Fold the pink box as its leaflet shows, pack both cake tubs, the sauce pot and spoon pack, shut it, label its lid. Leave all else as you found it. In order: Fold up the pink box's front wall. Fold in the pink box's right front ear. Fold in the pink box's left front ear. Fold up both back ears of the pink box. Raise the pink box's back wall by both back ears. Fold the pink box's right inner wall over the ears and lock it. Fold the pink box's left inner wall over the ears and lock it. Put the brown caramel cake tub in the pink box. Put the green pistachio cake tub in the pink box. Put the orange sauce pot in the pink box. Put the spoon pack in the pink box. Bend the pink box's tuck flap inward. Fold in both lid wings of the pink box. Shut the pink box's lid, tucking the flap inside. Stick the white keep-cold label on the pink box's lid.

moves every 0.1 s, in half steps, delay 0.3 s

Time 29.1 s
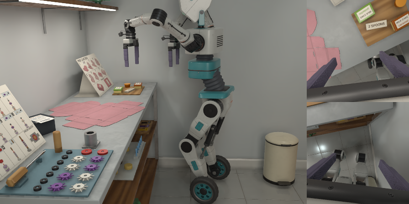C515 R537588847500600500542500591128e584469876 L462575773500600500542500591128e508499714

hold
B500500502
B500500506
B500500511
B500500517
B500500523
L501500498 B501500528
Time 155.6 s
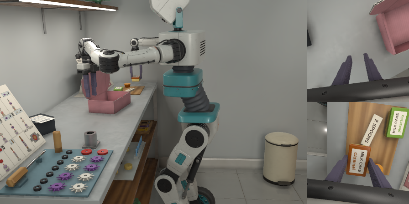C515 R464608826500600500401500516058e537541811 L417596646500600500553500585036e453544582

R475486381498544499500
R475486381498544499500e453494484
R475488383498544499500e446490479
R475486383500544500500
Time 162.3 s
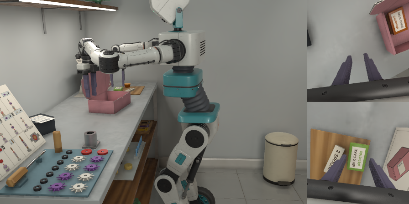C515 R432618802500600499400500504068e507546796 L417597646500600500553500585036e453545582

hold
R500500500500500500497
R500500500
hold
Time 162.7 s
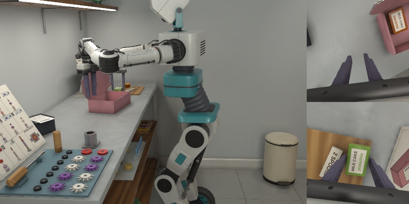C515 R432624802500600499400500505068e507549795 L417596646500600500553500585036e453544582

hold
R500500500500500500497
hold
R500500500500500500497
hold
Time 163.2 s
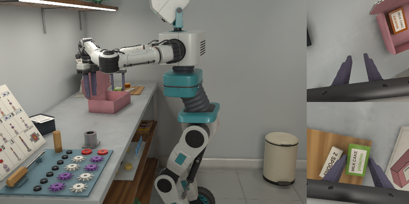C515 R432624802500600499400500505062e507549795 L417597646500600500553500585036e453545582

R500500500500500500497
hold
R500500500500500500497
hold
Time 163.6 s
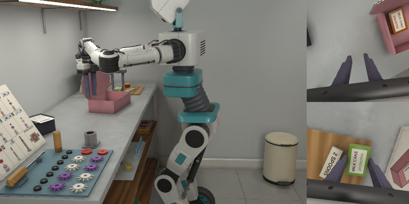C515 R432624802500600499400500505058e507549795 L417597646500600500553500585036e453545582

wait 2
R500496500
R500480500
R502462501
R502454501
R502454501
R501454498
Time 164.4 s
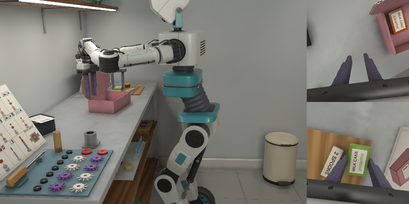C515 R432621802500600499400500504058e507548796 L417597646500600500553500585036e453545582

R501456498
R502474501
hold
R500500500
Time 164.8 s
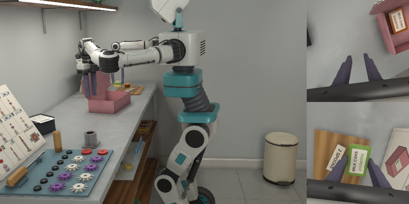C515 R433611802500600500400500505058e508544797 L417597646500600500553500585036e453545582

hold
R500498494500504500500
R510494463500522500500e513494510
R521488431500542500500e518488515
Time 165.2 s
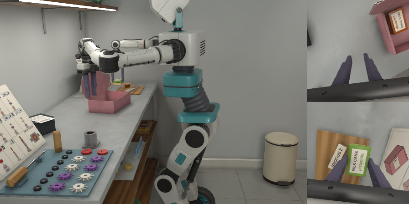C515 R433609802500600499400500505058e508543797 L417597646500600500553500585036e453545582

R526484418500550500500e518494514
R526482416500552500500e512498509
R526484416499554497500e505494504
R524484415498554499500e501494498
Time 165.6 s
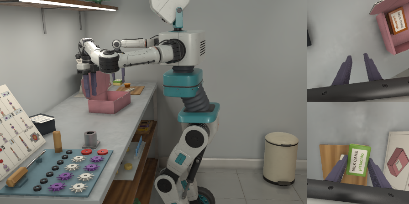C515 R436607792500600500403500526058e510541799 L417597646500600500553500585036e453544582

R525484413498552499500
R524482415498552499500
R518486415498552499500
R510488414498552499500
